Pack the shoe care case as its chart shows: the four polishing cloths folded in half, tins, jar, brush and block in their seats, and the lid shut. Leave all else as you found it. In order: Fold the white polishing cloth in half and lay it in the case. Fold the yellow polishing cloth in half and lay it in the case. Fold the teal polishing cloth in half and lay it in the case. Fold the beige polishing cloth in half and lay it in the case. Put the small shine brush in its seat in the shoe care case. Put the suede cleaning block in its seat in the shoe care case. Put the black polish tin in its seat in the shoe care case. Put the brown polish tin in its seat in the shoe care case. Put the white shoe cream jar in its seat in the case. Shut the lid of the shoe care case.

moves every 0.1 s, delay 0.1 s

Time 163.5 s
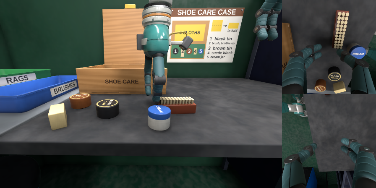C517 R573486313500600500502500600063t500459645i512540647m488540647e626438262 L508522318500600500504500400038t500528645i512473646m488473646e433463310 E500517

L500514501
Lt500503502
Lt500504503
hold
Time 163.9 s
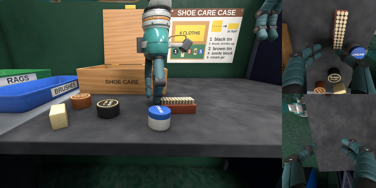C517 R573486313500600500502500600063t500459645i512540647m488540647e626438263 L509523318501600498503498400037t500527644i512472646m488473646e433463311 E500517

Lt500504503
L499509501t500505503
L500504501503499502500t500506504i500499500m500499500
L500497501t500506503
L500490500503499501500t500507503m500498500
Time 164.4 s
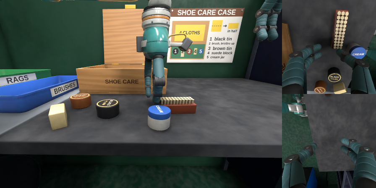C517 R573486313500600500502500600063t500459645i512540647m488540647e626438262 L509522318500600499504499400039t500528645i512472646m488472646e433463311 E500517

L501485499503499501500i500499500
L503485498t500500499i500499500m500498500
L507488497t500498498i500499500
L512490495t500498498i500498500
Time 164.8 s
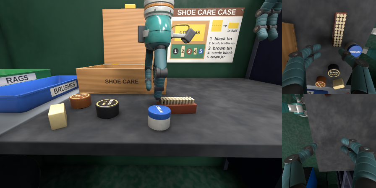C517 R573486313500600500502500600063t500459645i512540647m488540647e626438262 L509517318499600502505502400046t500534648i512471646m488471646e434460310 E500517

L517492492m500499500e517492500
L519494491e519493500
Re500500500 L517496493e516496500
L512498495
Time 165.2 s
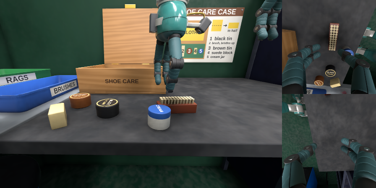C517 R573485313500600500502500600063t500459645i512540647m488540647e626438263 L516513315499600502505502400045t500532646i512469646m488470646e441456310 E500517

L506499497
hold
L500500500
hold
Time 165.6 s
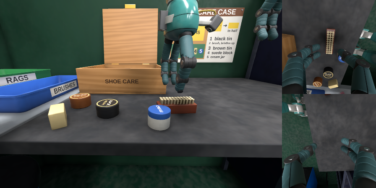C517 R573486313500600500502500600063t500459645i512540647m488540647e626438262 L519513313499600502505502400045t500532646i512469646m488470646e444456310 E500517

hold
L502501500
L503503500
L503505500499500499500
L503505500
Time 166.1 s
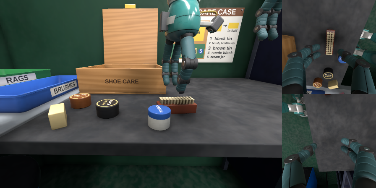C517 R573486313500600500502500600063t500459645i512540647m488540647e626438262 L520514313499600502505502400045t500532646i512469646m488470646e444456310 E500517

L504504500
L503505500t500499500i500501500m500501500
L502506500
L501506500499500499500
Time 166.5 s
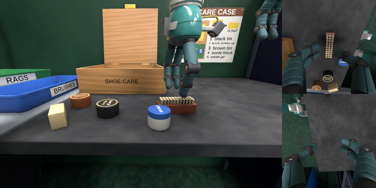C517 R573486313500600500502500600063t500459645i512540647m488540647e626438262 L521516313500600501505501400045t500532646i512469646m488470646e445458310 E500517

L500506500
L500505500
L500505500
L500506500
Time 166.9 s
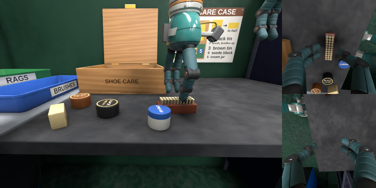C517 R573486313500600500502500600063t500459645i512540647m488540647e626438262 L521518313501600500505500400044t500531646i512470646m488470646e445460310 E500517

L500506500t500499500i500501500
L501506500
L500506499
L500505500
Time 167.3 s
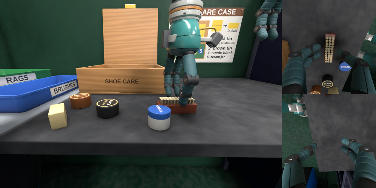C517 R573486313500600500502500600063t500459645i512540647m488540647e626438262 L521521313501600500505500400043t500531646i512471646m488470646e445461311 E500517

L500505500
L500506500
L500506500
L500506500m500501500
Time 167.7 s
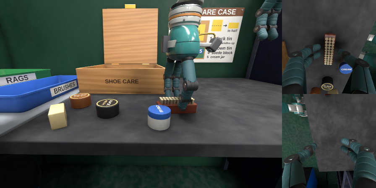C517 R573486313500600500502500600063t500459645i512540647m488540647e626438262 L521523313501600500505500400043t500530646i512471646m488470646e445462311 E500517

L500506500
L500505500
hold
hold
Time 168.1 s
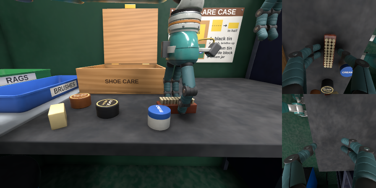C517 R573486313500600500502500600063t500459645i512540647m488540647e626438262 L521526313501600500505500400042t500530646i512471646m488471646e445464311 E500517

Lt500498500
Lt500494500i500505500m500505500
hold
Lt500494500
Lt500494500i500505500m500505500
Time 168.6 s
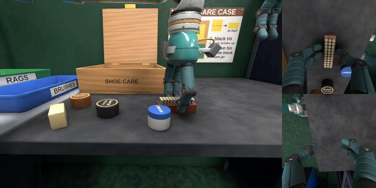C517 R573486313500600500502500600063t500459645i512540647m488540647e626438262 L521526313501600500505500400033t500525646i512475646m488475646e445464311 E500517

Lt500494499
Lt500494499i500504500m500504500
Lt500499500i500504500m500500501
Lt500498499i500501499m500502499
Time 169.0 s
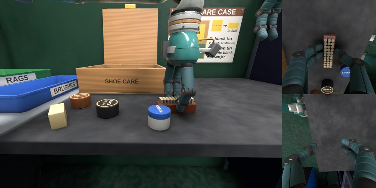C517 R573486313500600500502500600063t500459645i512540647m488540647e626438262 L521526313501600500505500400025t500520646i512478647m488478647e445464311 E500517

Lt500493498i500504499m500505499
Lt500489496i500507498m500508497
Lt500489496i500508498m500508498
Lt500489496m500509497
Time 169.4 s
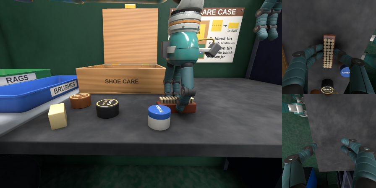C517 R573486313500600500502500600063t500459645i512540647m488540647e626438262 L521526313501600500505500400024t500519645i512478646m488478646e445464311 E500517

Li500508498
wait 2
L500493500
L500485500
L499478500500500501500
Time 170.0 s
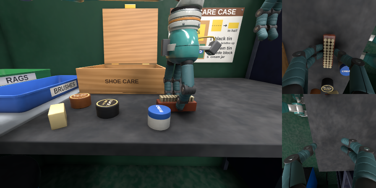C517 R573486313500600500502500600063t500459645i512540647m488540647e626438262 L521524313501600500505500400023t500519645i512479646m488479646e445463311 E500517

L499474500500502501500
L497474502500507500500
L494475505500513500500
L490476509500516500500
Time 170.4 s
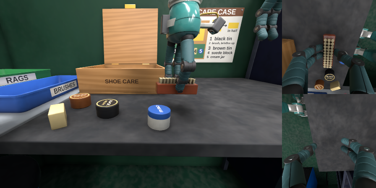C517 R573486313500600500502500600063t500459645i512540647m488540647e626438262 L520513314500600500497500400023t500519645i512479646m488479646e445458310 E500517

L486477513500517501500
L483479516500517501500
L482482518500516500500
L481485519500516500500
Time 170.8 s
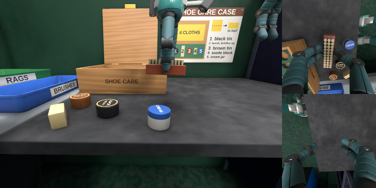C517 R573486313500600500502500600063t500459645i512540647m488540647e626438262 L514503320500600500472500404023t500519645i512479646m488479646e440453310 E500517

L480488519500517500500
L481492519500517501500
L482495518500517501500
L482498518501516500500
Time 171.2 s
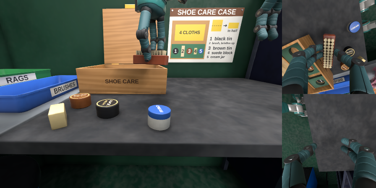C517 R573486313500600500502500600063t500459645i512540647m488540647e626438262 L506498328499600500449500414023t500519645i512479646m488479646e434452309 E500517

L482499518501516500500
L481500518500517500500
L481500518500517500500
L481499519500517501500
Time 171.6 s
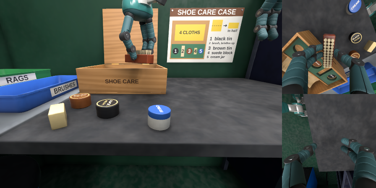C517 R573486313500600500502500600063t500459645i512540647m488540647e626438262 L498498336500600500429500430023t500519645i512479646m488479646e429453309 E500517

L481499519500516501500
L482500517500514500500
L490500510501509500500
L497500503
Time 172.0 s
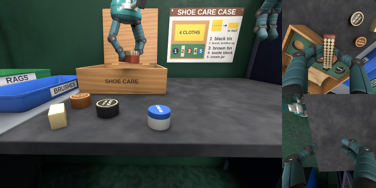C517 R573486313500600500502500600063t500459645i512540647m488540647e626438262 L490498344500600500415500448023t500519645i512479646m488479646e425454308 E500517

hold
hold
hold
L500499500500497500500
L500499500500493500500
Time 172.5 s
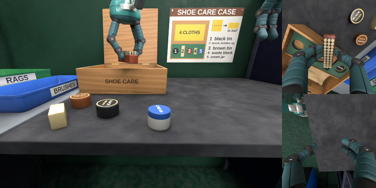C517 R573486313500600500502500600063t500459645i512540647m488540647e626438262 L490498344500600501414500449023t500519645i512479646m488479646e425454308 E500517

L500500500499489500500
L500500500499486500500
L499500501500484500500
L499500501500483500500
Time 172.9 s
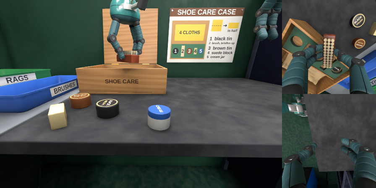C517 R573486313500600500502500600063t500459645i512540647m488540647e626438262 L490498344500600500423500436023t500519645i512479646m488479646e425454308 E500517

L499499501500483499500
L499499501500483499500
L498500502500483500500
L498500503500483500500
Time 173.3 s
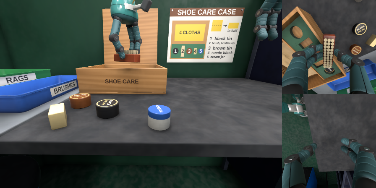C517 R573486313500600500502500600063t500459645i512540647m488540647e626438262 L489497345500600500442500418023t500519645i512479646m488479646e425453308 E500517

L498500503500483500500
L497500503500483500500
L497500503500483500500
L497500503500483500500
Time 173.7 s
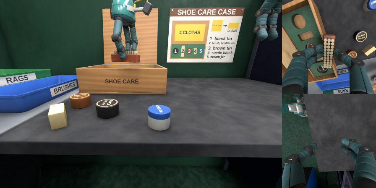C517 R573486313500600500502500600063t500459645i512540647m488540647e626438262 L488498346500600500466500406023t500519645i512479646m488479646e424453308 E500517

L497500503500483500500
L497499504500482500500
L497499504500483500500
L497500504500483500500t500490497i500509497
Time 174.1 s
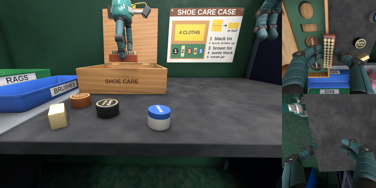C517 R573486313500600500502500600063t500459645i512540647m488540647e626438262 L487497348500600500492500400023t500519645i512479646m488479646e424453308 E500517

L496500504500483500500
L496500504501483500500
L496500505501483500500
L496500505500483499500
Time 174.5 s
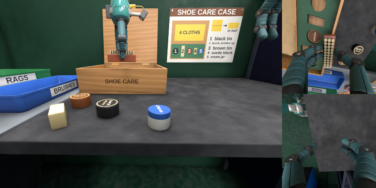C517 R573486313500600500502500600063t500459645i512540647m488540647e626438262 L485497350500600500519500402023t500519645i512479646m488479646e424453308 E500517

L496500505500483499500
L496500505500483500500
L496499505500483500500e500494498
L496499505500483500500e500494499
